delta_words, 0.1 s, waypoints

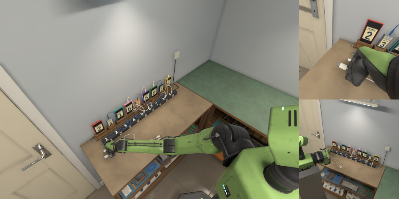R -303 1020 472, -25 95 -20, -65 -1 76, 0, tips 17 37 106, 19 52 108, 7 44 68, -10 40 60. Base. Camera 1041, -2 72 70, 100 3 0

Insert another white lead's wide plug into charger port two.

R up 8 tipaway 0t501508496i501492495m500500498r500501499 B500500499
